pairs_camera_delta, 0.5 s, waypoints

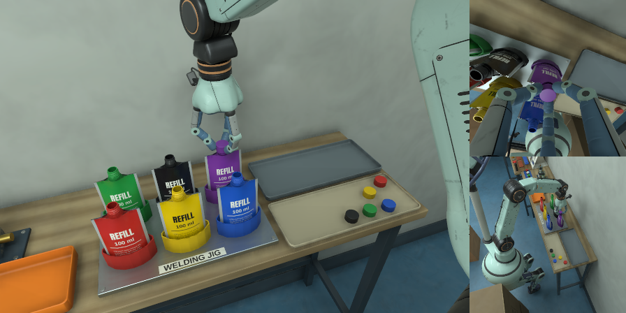R -27 -28 635, 5 79 61, 99 -11 6, 21, tips 0 -17 146, 16 8 146, -16 11 146. Camera 523, -4 -79 -61

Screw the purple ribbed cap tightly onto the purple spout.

position x=+0 y=+0 z=+0 rotation rx=+0.9 ry=+16.6 rz=+12.7 grip=-15 thumb thumb_x=+0 thumb_y=+20 thumb_z=-11 index index_x=-28 index_y=-11 index_z=-18 middle middle_x=+24 middle_y=-18 middle_z=-17
